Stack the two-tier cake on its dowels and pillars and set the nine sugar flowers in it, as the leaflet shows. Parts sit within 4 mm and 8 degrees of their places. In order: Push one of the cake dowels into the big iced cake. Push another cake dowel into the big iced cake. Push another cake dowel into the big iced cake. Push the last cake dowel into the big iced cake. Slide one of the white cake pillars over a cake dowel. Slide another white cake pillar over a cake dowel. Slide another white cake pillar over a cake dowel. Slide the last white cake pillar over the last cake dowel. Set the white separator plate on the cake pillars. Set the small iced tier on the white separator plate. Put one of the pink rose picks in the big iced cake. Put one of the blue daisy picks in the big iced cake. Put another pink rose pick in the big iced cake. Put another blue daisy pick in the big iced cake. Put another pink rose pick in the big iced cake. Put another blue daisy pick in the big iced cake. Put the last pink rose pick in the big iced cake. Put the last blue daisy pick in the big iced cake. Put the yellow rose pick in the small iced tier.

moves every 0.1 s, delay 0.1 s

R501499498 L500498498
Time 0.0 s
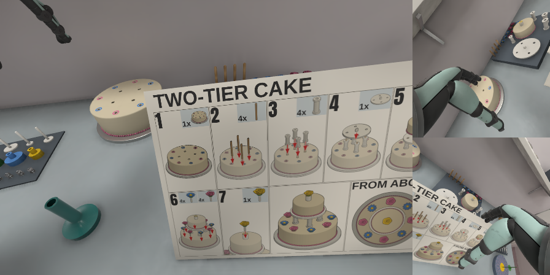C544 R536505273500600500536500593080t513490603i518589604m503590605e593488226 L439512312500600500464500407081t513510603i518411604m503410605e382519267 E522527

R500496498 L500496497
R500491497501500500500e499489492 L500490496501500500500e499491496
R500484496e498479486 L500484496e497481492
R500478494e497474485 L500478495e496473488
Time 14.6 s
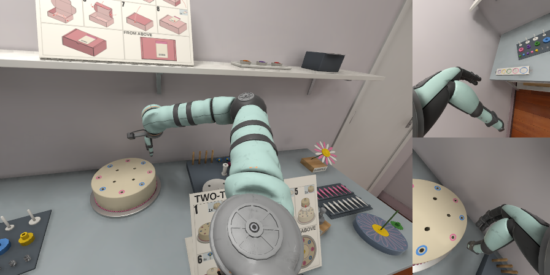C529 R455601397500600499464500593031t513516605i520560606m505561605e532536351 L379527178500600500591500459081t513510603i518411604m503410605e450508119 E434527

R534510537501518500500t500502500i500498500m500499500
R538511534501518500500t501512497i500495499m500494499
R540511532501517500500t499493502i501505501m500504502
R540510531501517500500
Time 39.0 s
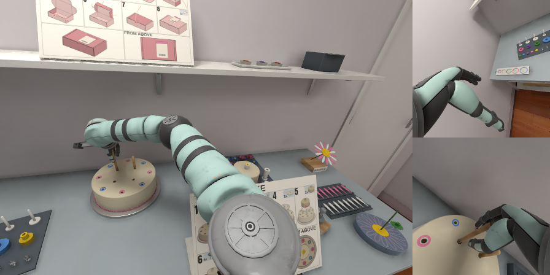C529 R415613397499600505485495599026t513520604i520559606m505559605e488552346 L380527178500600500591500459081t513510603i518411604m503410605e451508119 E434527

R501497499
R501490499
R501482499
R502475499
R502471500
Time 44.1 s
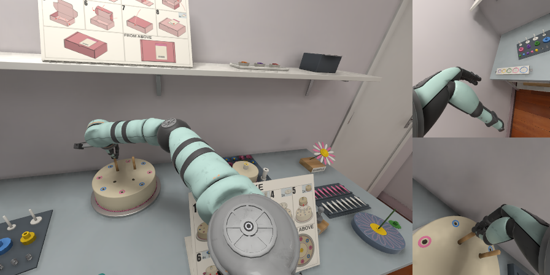C528 R413613399497600506485493599000t513543600i521544606m505544605e485555348 L379528179500600500591501459081t513510603i518411604m503410605e449508122 E434527

hold
R501521504
R501522504
R501523504
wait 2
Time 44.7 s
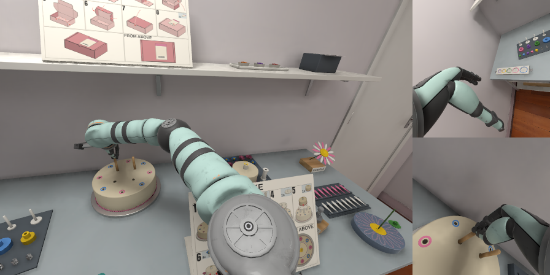C528 R413613399497600507485493599000t513544600i521544606m505544605e485555348 L379528179499600500591501459081t513510603i518411604m503410605e449508123 E434527

R501510503e499498500
R501497502499501499500t500492503i499498499m500501499e502489501
R500484501t500483504i500508500m501509500
R504474499t500479503i501515500m501516500
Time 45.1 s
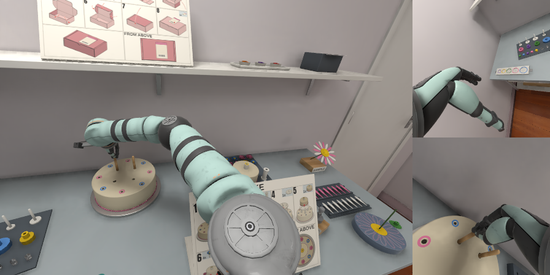C528 R414612397498600506486494599000t513541601i520543606m504543605e487552347 L380527179500600500591500459081t513510603i518411604m503410605e450507121 E434527

R521476505501502501500t500482502i500512499m501514501
R537487516500504501500i500511499
R545497524499504500500
R546503528499504499500
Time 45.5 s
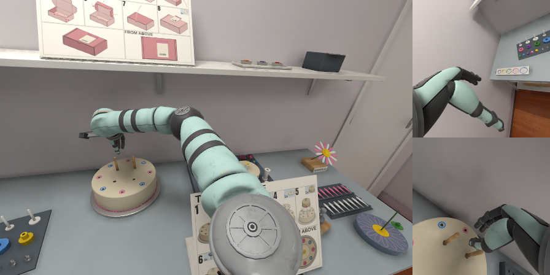C529 R423604401497600506489493599024t513521604i520556605m506558605e496547349 L380527178500600500591500459081t513510603i518411604m503410605e451508119 E434527

R546504530499505499500
R546504529499505499500
R546502527499505500500
R547501525499505500500
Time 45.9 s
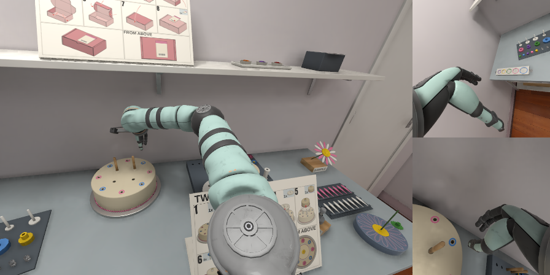C529 R443606413499600505496495600027t513519604i520560605m506559606e509546352 L379527178500600500591500459081t513510603i518411604m503410605e450508119 E434527

R549501524499505500500
R549502522499505499500
R549502520499505499500
R550502518500505500500e521495500
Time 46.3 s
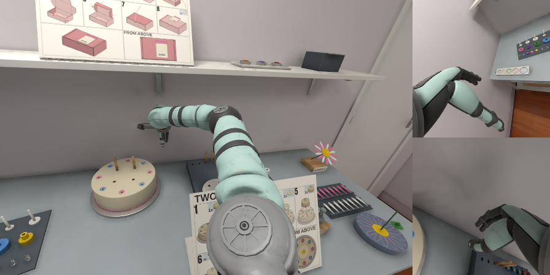C529 R464607424499600503504497600028t513519604i520560605m506559606e520546353 L380527178500600500591500459081t513510603i518411604m503410605e450508119 E434527

R551502515500505500500
R553502513499504500500
R553501512499504500500
R553501512499505499500
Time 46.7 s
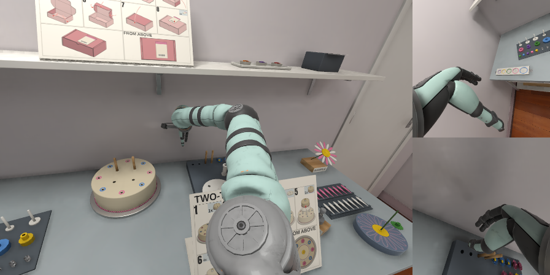C529 R489609432499600502511498599028t513519604i520560605m506559606e533544352 L379527178500600500591500459081t513510603i518411604m503410605e450508119 E434527

R552502512499505499500
R551502512499505500500
R548504511500505500500
R542507509500504500500
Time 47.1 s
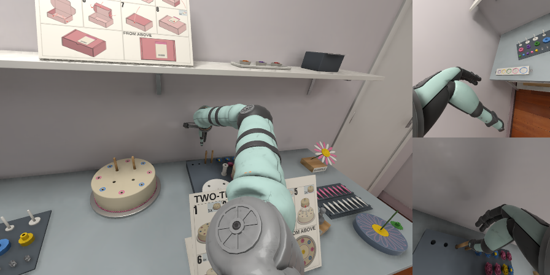C529 R509611437500600500518500598028t513519604i520560605m506559606e538543351 L379527179500600500591500459081t513510603i518411604m503410605e450508119 E434527

R525514505
R510520501500502499500
R502514499
R500503499500500500500
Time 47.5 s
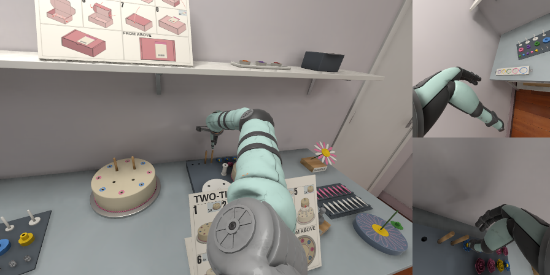C529 R521617440500600500522500597028t513519604i520560605m506559606e539547352 L379527179500600500591500459081t513510603i518411604m503410605e450508119 E434527

hold
hold
hold
hold
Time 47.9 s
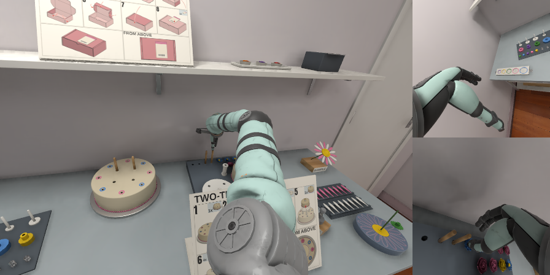C529 R522619440500600500522500597028t513519604i520560605m506559606e539547352 L379527179500600500591500459081t513510603i518411604m503410605e450508119 E434527

R499498499
hold
hold
R500498498
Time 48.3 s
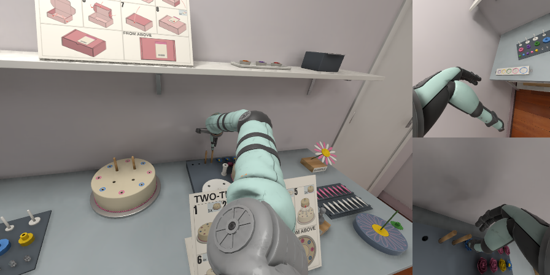C529 R521619440500600500522500597028t513519604i520560605m506559606e539547352 L379527179500600500591500459081t513510603i518411604m503410605e450508119 E434527

hold
hold
R500505499
R500513500
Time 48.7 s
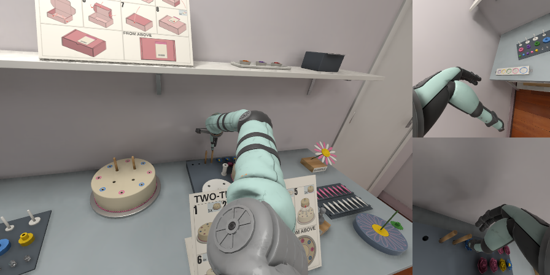C529 R521619440500600500522500597028t513519604i520560605m506559606e539547352 L379527179500600500591500459081t513510603i518411604m503410605e450508119 E434527

R501518500
R501521499
R501520499
R501517499
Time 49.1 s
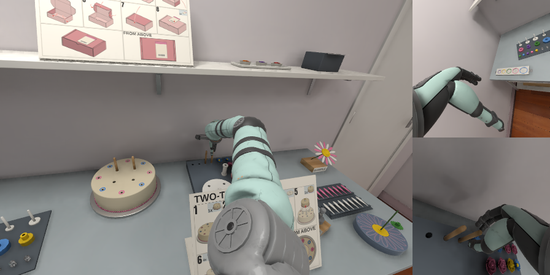C529 R521628440500600500522500597028t513519604i520560605m506559606e536552353 L379527179500600500591500459081t513510603i518411604m503410605e450508119 E434527

R500512498
R500506498
hold
hold
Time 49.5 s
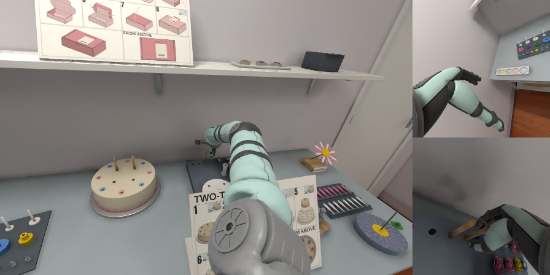C529 R521634440500600500522500598028t513519604i520560605m506559606e534556353 L379527179500600500591500459081t513510603i518411604m503410605e450508119 E434527

R501498499
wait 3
Rt500506500i500495500m500494500
hold
Ri500495500m500494500
Rt500504500i500495500m500494500
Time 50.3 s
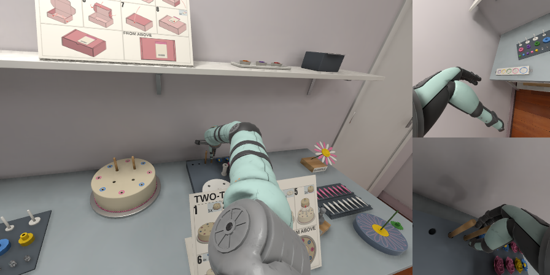C529 R521634440500600500522500597020t513523605i520556605m506555606e534557353 L379527179500600500591500459081t513510603i518411604m503410605e450508119 E434527

Rt500504500i500495500m500494500
Rt500504500i500495500m500494500
Rt500504500i500495500m500494499
Rt500505500i499495500m500494499
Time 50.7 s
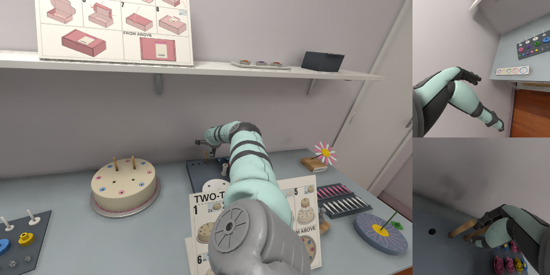C529 R521634440500600500522500597009t513527605i520551605m506548606e534557353 L379527179500600500591500459081t513510603i518411604m503410605e450508119 E434527

Rt500505500i499494500m500495500
Rt500501500i500496500m500499500
R500498499t500505498i499497499m500499499
Rt501507497i499497498m499499498
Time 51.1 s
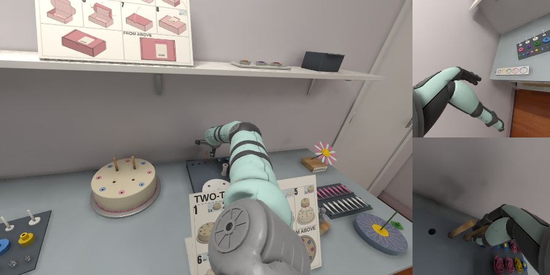C529 R521633440500600500522500597003t513530605i520547606m506543606e534557353 L379527179500600500591500459081t513510603i518411604m503410605e450508119 E434527

R500491499t501509497i499496498m499496498
R501477499t501508498i499495498e504483499
R501466498t501506499m500498500
R500461498500499500500t501504499m501501501
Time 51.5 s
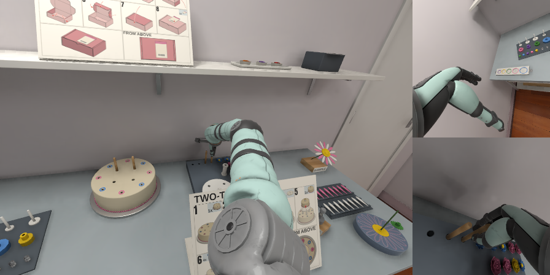C529 R521629440500600500522500598000t512532604i521548606m505541604e535553353 L379527179500600500591500459081t513510603i518411604m503410605e450508119 E434527

R500457498500497500500
R500452498500496500500
R492453492500494500500t501505499
R479460482500493500500
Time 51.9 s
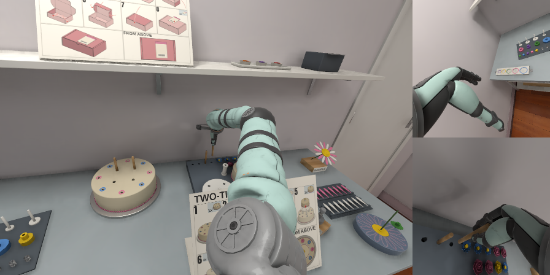C529 R521611440500600500519500598000t512532604i521548606m506541604e541543351 L379527179500600500591500459081t513510603i518411604m503410605e450508119 E434527

R468471473500494500500t501506498i499494498
R461483468500494500500t501507498m499500500
R458492466499493500500
R458496466499493500500i498493498
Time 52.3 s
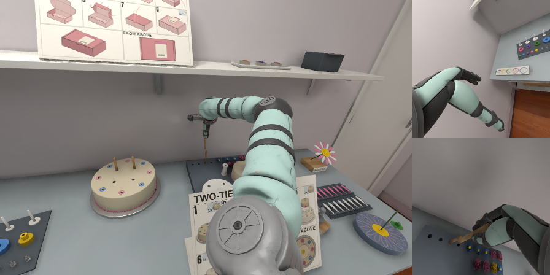C529 R508598430500600501509499600000t512532604i521548606m505542605e547536347 L379527179500600500591500459081t513510603i518411604m503410605e450508119 E434527

R457497466499493501500t502506498m500499500
R457498466499494501500
R457498467500494500500
R456497468500493500500
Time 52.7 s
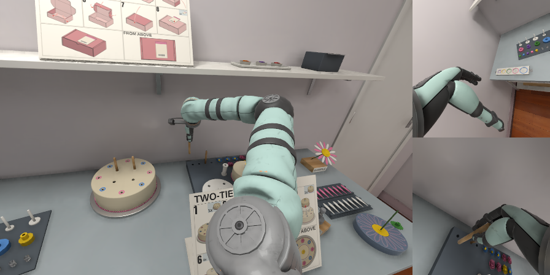C529 R486597414500600500498500600000t512532604i521547606m505541605e545536347 L379527179500600500591500459081t513510603i518411604m503410605e450508119 E434527

R454496469499493501500
R454497471499494500500
R454497473500494500500e474505507
R454497473500493501500t503505499i498494498m500501500e471504506
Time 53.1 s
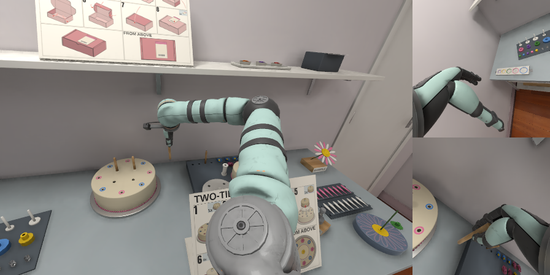C529 R468597403501600500489500599000t512532604i521547606m505541605e539538350 L379527179500600500591500459081t513510603i518411604m503410605e450508119 E434527

R454497473500493501500
R454497473499493500500t503506498
R458501475500494500500t502505499
R465510479500494500500t502506498
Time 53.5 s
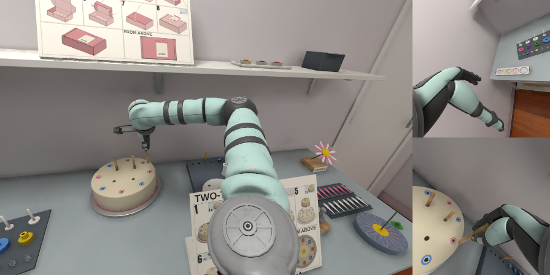C529 R448595391500600500479500598000t513532604i521547606m505542605e525539352 L380527178500600500591500459081t513510603i518411604m503410605e450508119 E434527

R476516486500495501500i498493497
R490522493t502505499i498494498
R500519498t502504499
R502508500
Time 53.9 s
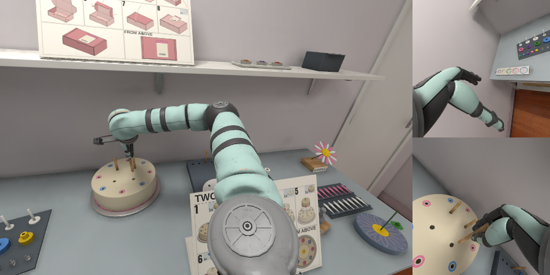C529 R437603385500600500472500596000t513532604i521547606m505542605e517544353 L380527178500600500591500459081t513510603i518411604m503410605e451508119 E434527

hold
hold
hold
hold
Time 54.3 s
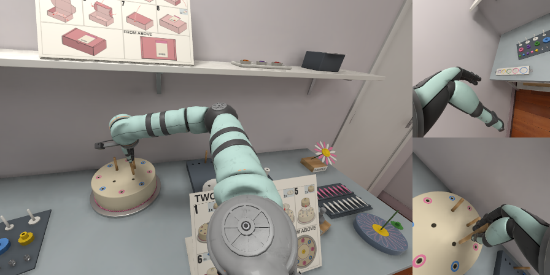C529 R436605385500600500472500596000t513532605i520548606m505542605e516545353 L380527178500600500591500459081t513510603i518411604m503410605e450508119 E434527

hold
R502498500
hold
hold
hold
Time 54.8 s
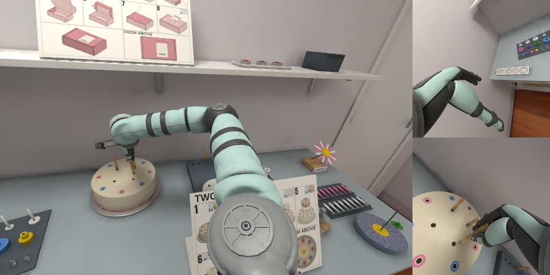C529 R437605385500600500472500596000t513532605i520547606m505542605e516545353 L380527178500600500591500459081t513510603i518411604m503410605e450508119 E434527

R501505496501500502500
R501511493503500505500
R502510495
R502507499
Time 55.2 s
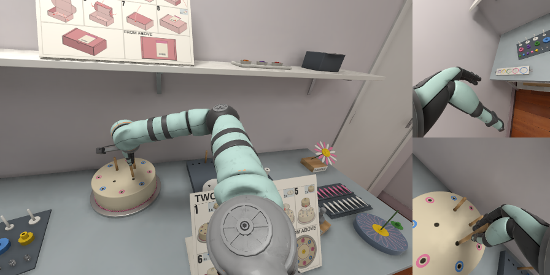C529 R437609384496600503472496596000t513532605i520547606m505542605e517545353 L380527178500600500591500459081t513510603i518411604m503410605e451508119 E434527

R501505500
R501504499
R501504499
R501503499
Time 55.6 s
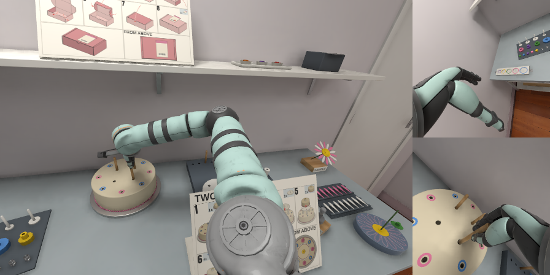C529 R437612384496600503472496596000t513532605i520547606m505542605e517547353 L380527178500600500591500459081t513510603i518411604m503410605e450508119 E434527

hold
Rt501505498
Rt501506498
Ri499493498
Rt501505498i499495498
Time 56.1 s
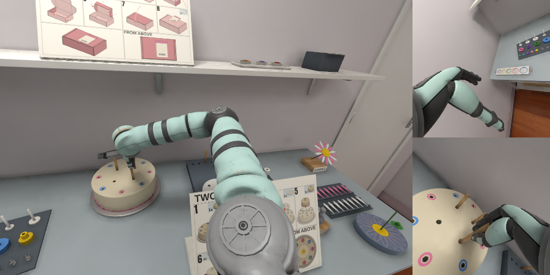C529 R437612384495600503472496596000t513532604i520547606m505542605e517547354 L380527178500600500591500459081t513510603i518411604m503410605e450508120 E434527

Rt500501499i499498499
Rt500499500i499501500
Rt500498500i499502500m500502500
Rt500498500i500502500m500503500
Rt500497500i500502500m500504500
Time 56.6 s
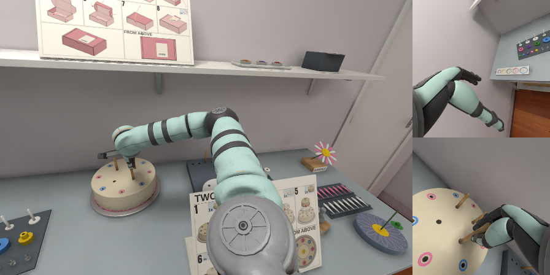C529 R437612384496600503472496596003t513530604i520549606m505542604e517547354 L380527178500600500591500459081t513510603i518411604m503410605e450508119 E434527

Rt500495500i500505499m500509500
Rt500490500i500510499m500515500
Rm500513501
Ri500506500
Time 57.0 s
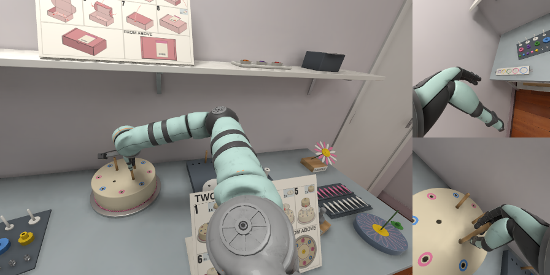C529 R437612383496600503472496596018t513524604i520556605m505554604e517547353 L380527178500600500591500459081t513510603i518411604m503410605e450508119 E434527

Ri500502500
hold
R501497500
R501490500
R501482499m501500500
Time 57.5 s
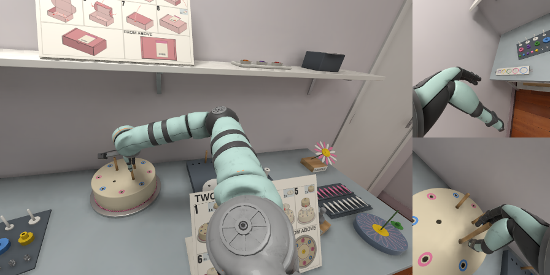C529 R437612384496600503472496596027t513520604i520560605m505559605e517547353 L380527178500600500591500459081t513510603i518411604m503410605e450508119 E434527

R501475499
R501471499
R501474499
R501481499
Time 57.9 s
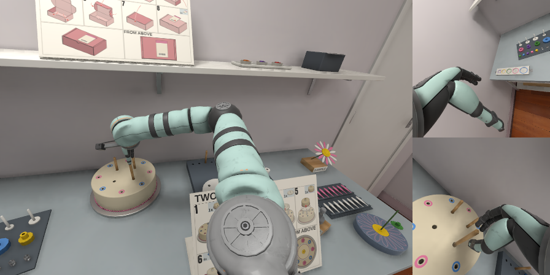C529 R437603384495600503472496596027t513520604i520560605m506559605e519544353 L380527178500600500591500459081t513510603i518411604m503410605e450508119 E434527

R500489499
hold
hold
R501499500
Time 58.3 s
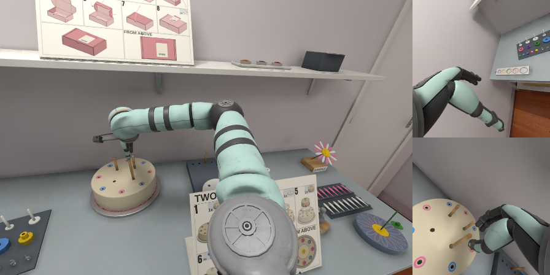C529 R437598383496600503472496596027t513519604i520560605m506559605e519542353 L380527178500600500591500459081t513510603i518411604m503410605e450508119 E434527

Rt500502500i500497500m500497500
Rt500504500i500495500m500495500
hold
R501498499t500504500i500495500m500495500
Rt500503500i500495500m500495500
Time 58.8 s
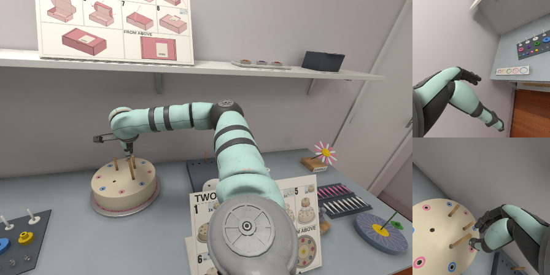C529 R437598384496600503472496596019t513523604i520555605m506554605e519542353 L380527178500600500591500459081t513510603i518411604m503410605e450508119 E434527

Rt500503500i500495500m500495500
Rt500503500i500495500m500495500
Rt500503500i500495500m500495500
Rt500504500i500495500m500495500
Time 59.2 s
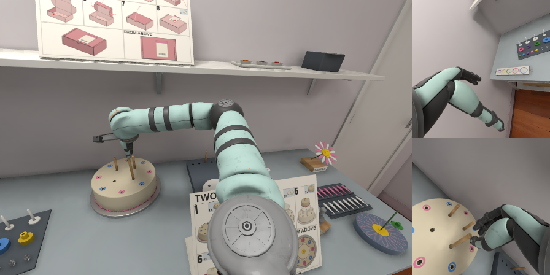C529 R437598384496600503472496596010t513526604i520549605m506549605e519542353 L380527178500600500591500459081t513510603i518411604m503410605e450508119 E434527

Rt500504500i500494500m500495500
Rt500504500i499494500m500495500
Rt500504501
R501499500t500504500
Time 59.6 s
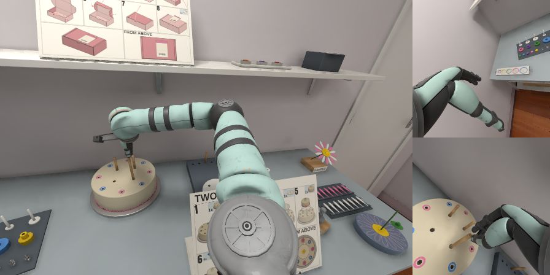C529 R437598384496600503472496596000t513530604i520543606m506543606e519542353 L380527178500600500591500459081t513510603i518411604m503410605e450508119 E434527

R499503501t500505500
R497507501500500501500t500503499i500499499m499499499
R498508501t500507498i499497499m499497498e494501500
R500509501t500505498m499498499
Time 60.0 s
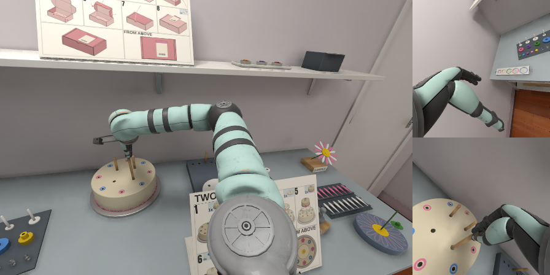C529 R436600384495600502472496596000t513533605i520542605m505541605e519543353 L380527178500600500591500459081t513510603i518411604m503410605e450508119 E434527

R503515500t500505498m500498499
R504522500t500507497i499495498m500497498
R503527500t500506498
R502529501
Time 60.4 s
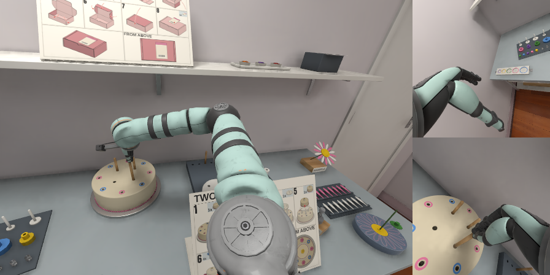C528 R436606385494600503472496596000t514536603i520542606m505542605e517545354 L379528179500600500591500459081t513510603i518411604m503410605e450508120 E434527

R502530502
R502528501
R502523500
R501524502
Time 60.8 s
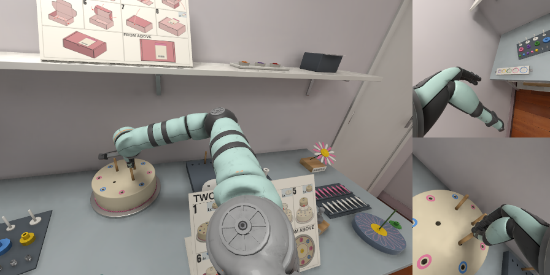C528 R435613386493600504472495596000t514541602i521544606m505542605e515548356 L379528179500600500591501459081t513510603i518411604m503410605e449508121 E434527

Rt499499501m500494498
hold
Rt499500501i497492497
hold
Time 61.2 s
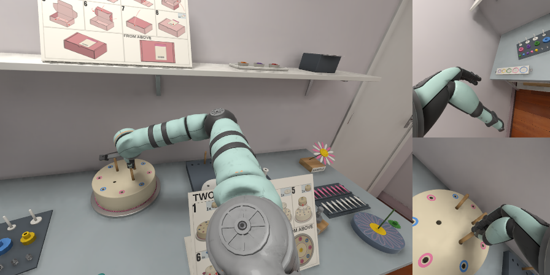C528 R435613386493600504472494596000t515541601i522544606m506542605e515549356 L379528179499600500591501459081t513510603i518411604m503410605e449508123 E434527

R500518504t499500501
R502499503499500499500t498495502i498497499m499500499
R506480505500501500500t498485503i499507500m501510500
R517478516501503501500t499481502i499513500m500518501
R531488525500506500500t499483501i500515500m501517500
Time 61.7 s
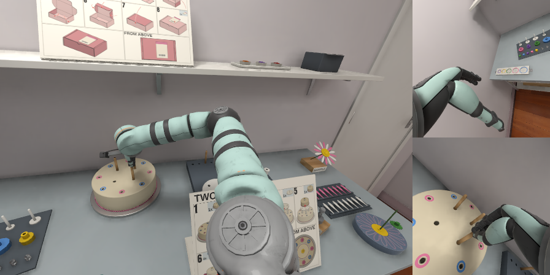C529 R438610385493600504473494596000t514536603i521544606m505543605e520546353 L379527179500600500591500459081t513510603i518411604m503410605e451507120 E434527

R539496530499508499500m499510500
R540500533499508499500
R539503536500508499500
R539504537500509499500
